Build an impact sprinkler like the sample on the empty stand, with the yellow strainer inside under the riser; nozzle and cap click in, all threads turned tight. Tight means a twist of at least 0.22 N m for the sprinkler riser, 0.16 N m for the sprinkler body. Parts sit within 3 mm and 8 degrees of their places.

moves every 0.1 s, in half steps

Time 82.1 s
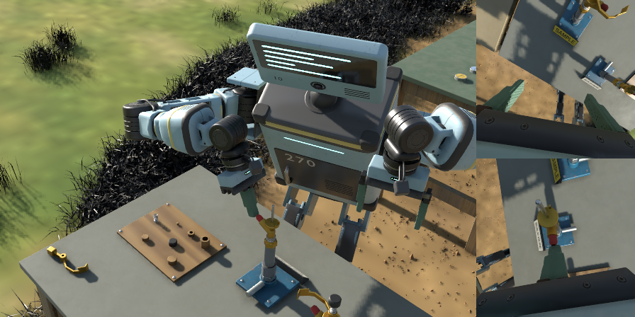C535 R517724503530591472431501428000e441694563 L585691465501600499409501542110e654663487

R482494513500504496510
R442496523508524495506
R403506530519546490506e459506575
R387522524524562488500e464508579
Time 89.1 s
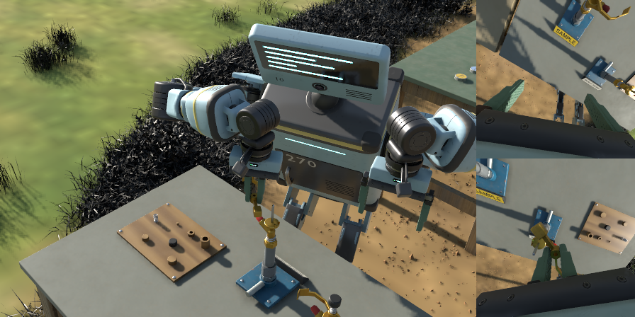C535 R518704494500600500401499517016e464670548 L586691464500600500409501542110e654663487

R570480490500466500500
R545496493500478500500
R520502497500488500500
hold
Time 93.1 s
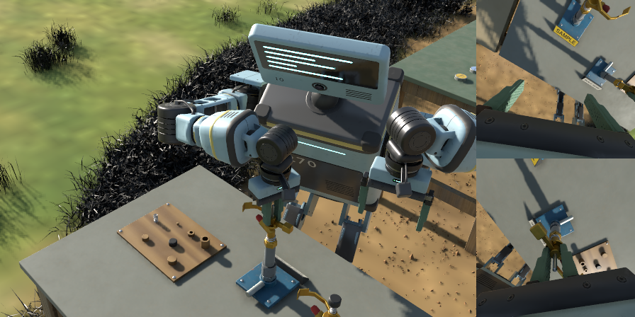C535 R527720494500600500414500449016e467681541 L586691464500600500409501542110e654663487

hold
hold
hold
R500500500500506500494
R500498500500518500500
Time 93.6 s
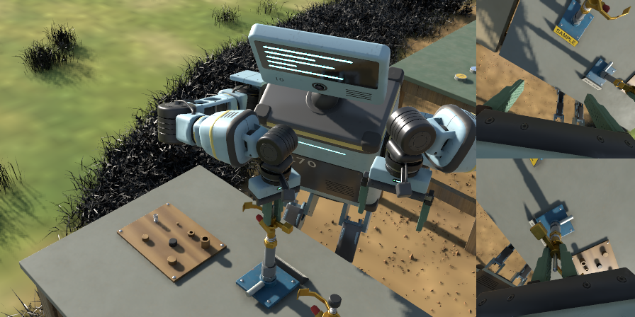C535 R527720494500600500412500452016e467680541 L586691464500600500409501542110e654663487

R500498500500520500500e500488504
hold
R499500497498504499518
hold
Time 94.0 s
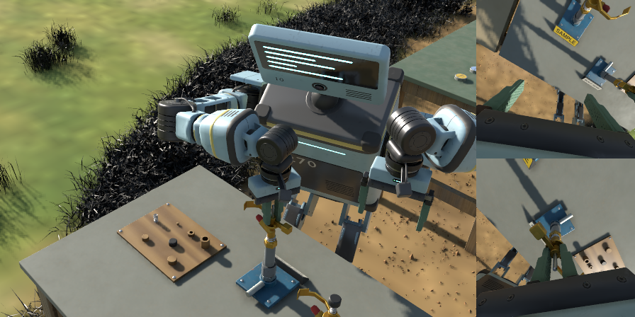C535 R527720494500600500409500459025e467679541 L586691464500600500409501542110e654663487

hold
R504500500
hold
hold
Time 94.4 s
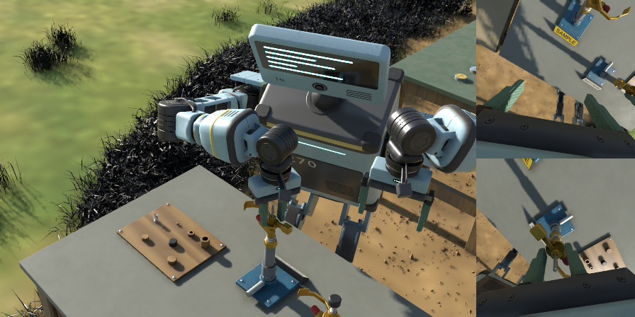C535 R527720493500600500409500459034e467679541 L586691464500600500409500542110e654663487

hold
hold
hold
R500476500
R497452507
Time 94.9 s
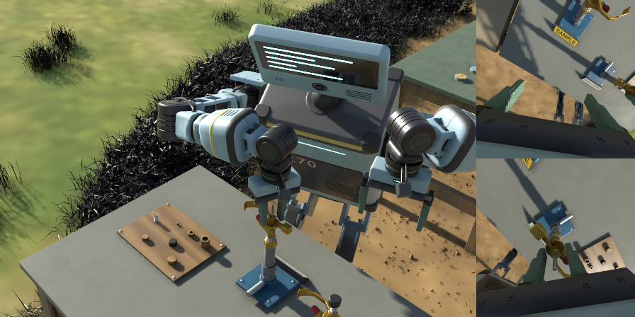C535 R527719494500600500409500459034e468678541 L586691464500600500409501542110e654663487

R485450539500506500500
R469466572500510500500
R455490592500512500500
R447514598502514501500e429504565
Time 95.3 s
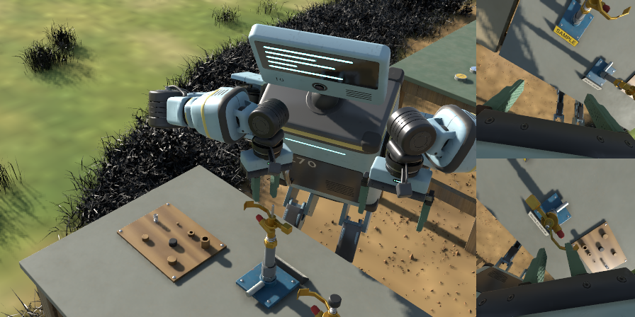C535 R521710507500600499406500465034e459675550 L586691464500600500409500542110e654663487

R438534588502516501500e424518572
R429544576502516501500e425528577
R421554564502514501500e430538579
R414560553500514500500e434548584
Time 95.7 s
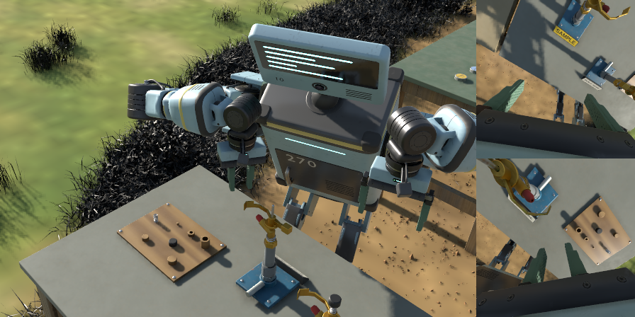C535 R506719524500600500403500476034e443680566 L586691464500600500409500542110e654663487

R413564544500514500500e441550589
R414564541502514501500e452546589
R414564541502514501500
R413564540500514500500
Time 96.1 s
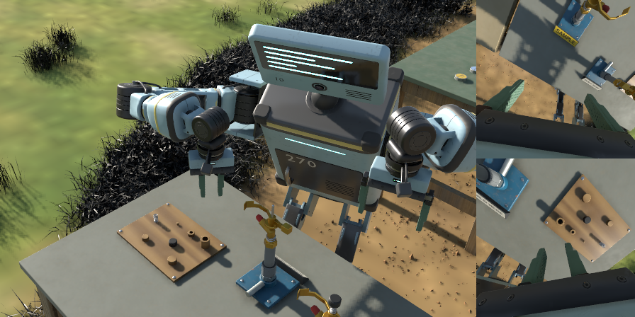C535 R487733533500600500401500486034e432691586 L586691464500600500409500542110e654663487

R413564538500514500500
R413564538500514500500
R413564538500514500500
R413564540502514501500
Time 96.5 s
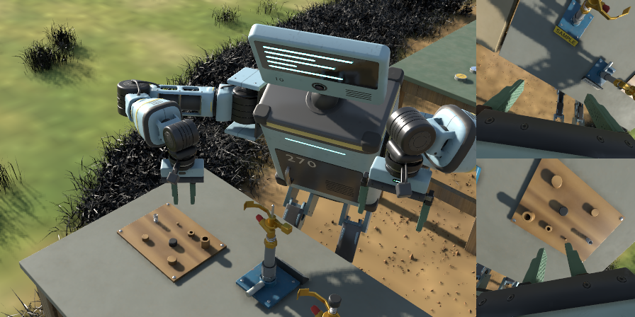C535 R467747541501600500400501497034e428701608 L586691464500600500409500542110e654663487

R415562539501514503500
R418558536499512502500
R436548529500510500500
R454534521500508500500
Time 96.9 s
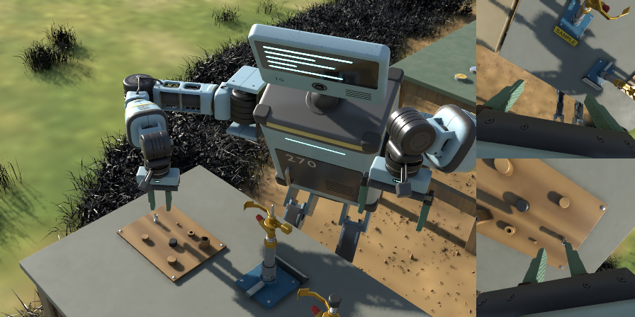C535 R450760549500600500400500506034e429705624 L586691464500600500409500542110e654663487

R477516511
hold
hold
hold
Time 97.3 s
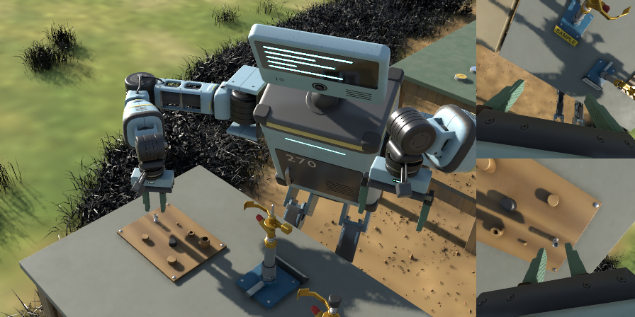C535 R447762551500600500400500508034e430706626 L586691464500600500409500542110e654663487

hold
hold
R499522497
R498540495
R500542496
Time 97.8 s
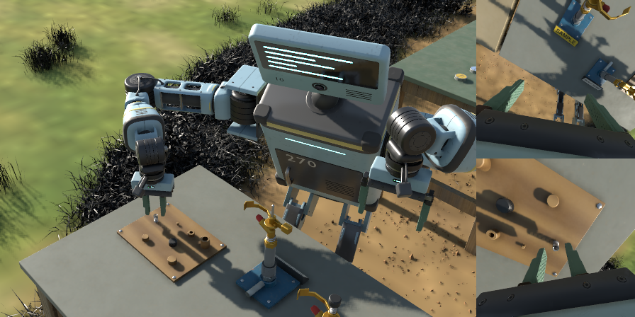C535 R447766550500600500400500508034e430707626 L586691464500600500409501542110e654663487

R501532498
R500518500
hold
hold
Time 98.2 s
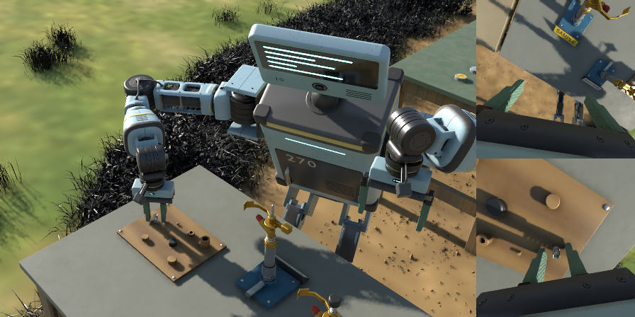C535 R447771550500600500400500508034e430707625 L586691464500600500409501542110e654663487

R500500500500500500475
hold
hold
hold
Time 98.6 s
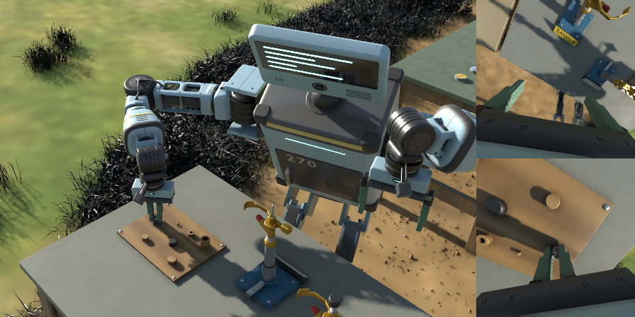C535 R447771550500600500400500508012e430707625 L586691464500600500409501542110e654663487

R500500500500500500496
hold
R500500500500500500496
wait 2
R500484500
R500470500
R500468500
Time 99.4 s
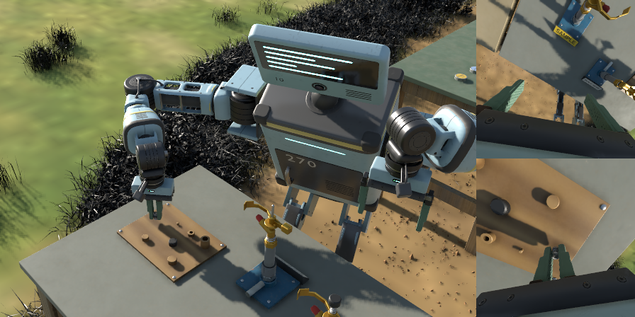C535 R447768550500600500400500508012e430707625 L586691464500600500409501542110e654663487

R506472496
R527450480e493484474
R549424465e490474447
R564416453
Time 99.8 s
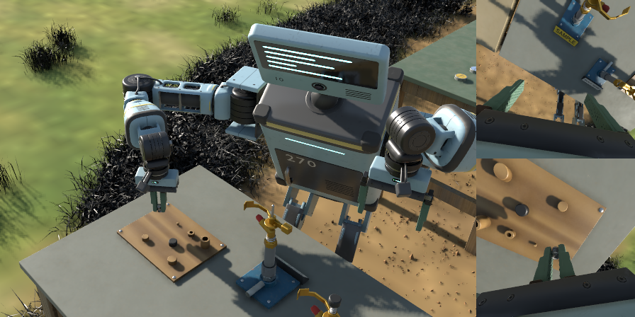C535 R453756546500600500400500508012e429704620 L586691465500600500409501542110e654663487

R570422449
R573424448
R573426448
R573426448
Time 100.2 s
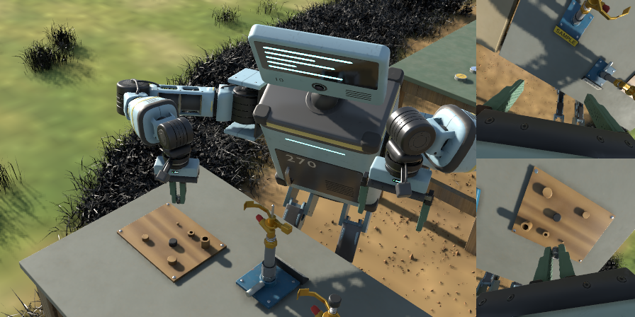C535 R468739535500600500400500508012e429697600 L586691464500600500409501542110e654663487

R573428446e523452404
R576430445
R578432446
R579438442
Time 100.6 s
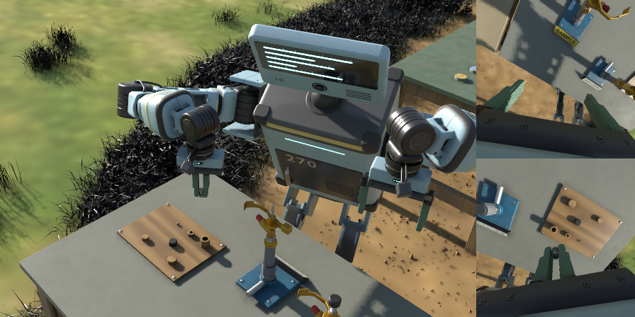C535 R483726524500600500400500508012e435687579 L586691464500600500409501542110e654663487

R580442440e554452413
R584446440e564434426
R587448438e569434434
R587452438e577450430
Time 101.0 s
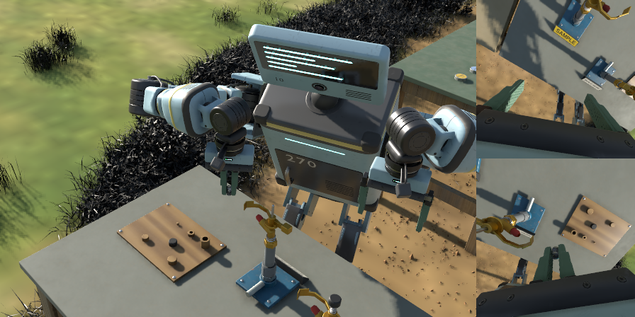C535 R504712510499600501400499508012e449674561 L586691464501600500409501542110e654663487

R585454438e580462434
R582458439e582470439
R576464445e580476446
R558480458e561486463
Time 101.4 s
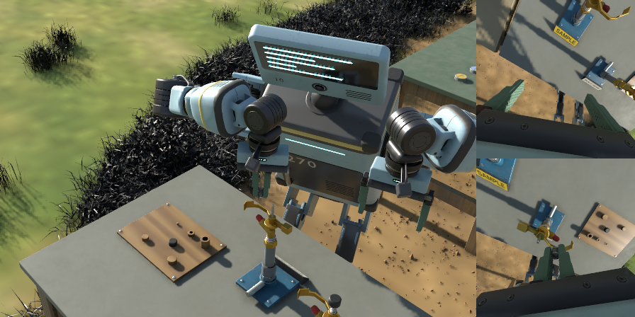C535 R522702497499600501400499508012e467667548 L586691464500600500409501542110e654663487

R538496472
R518502485
hold
hold
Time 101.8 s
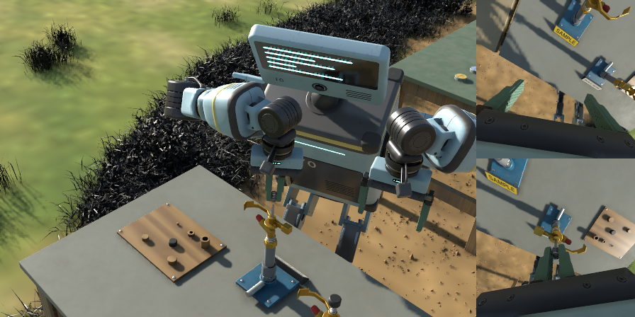C535 R527702493500600500400499508012e473666544 L586691464500600500409501542110e654663487

hold
R501512503
R500522504
R499528504
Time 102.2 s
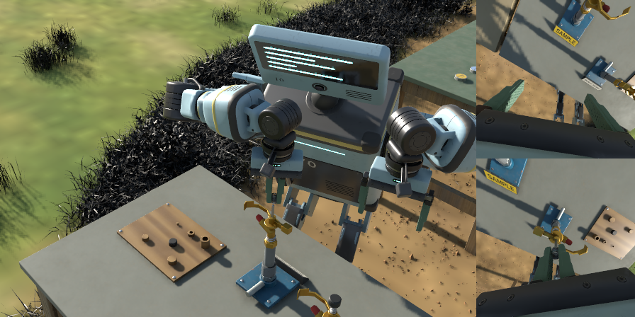C535 R527704493500600500400500508012e472668544 L586691464500600500409500542110e654663487

R499528502
R500518500
hold
hold
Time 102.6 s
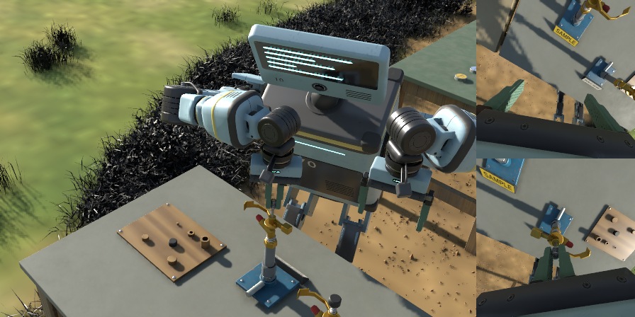C535 R527708494500600500400500508012e471670544 L586691464500600500409500542110e654663487

R498518499
R498536499
R500534500
R500522500
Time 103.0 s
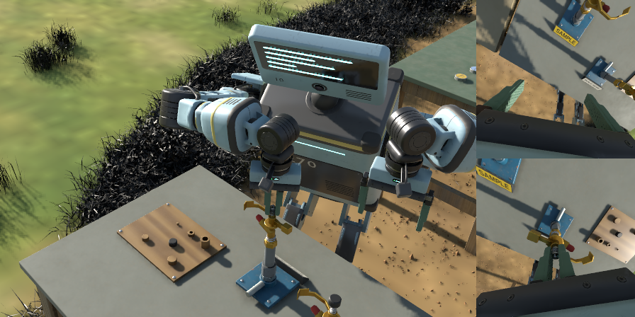C535 R527714494500600500400500508012e469672543 L586691464500600500409501542110e654663487

R500510500
hold
R502502501
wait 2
R500502500500500500518
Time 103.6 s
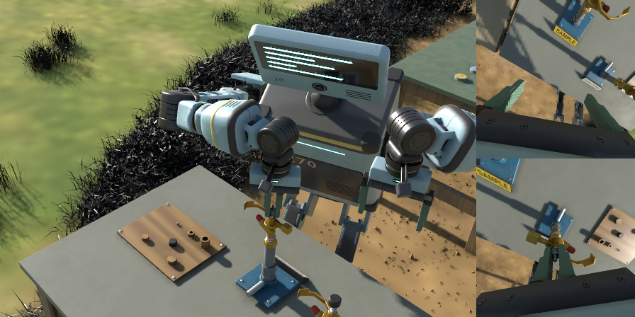C535 R527715494500600500400500508012e469673543 L586691464500600500409501542110e654663487

hold
hold
hold
hold
hold
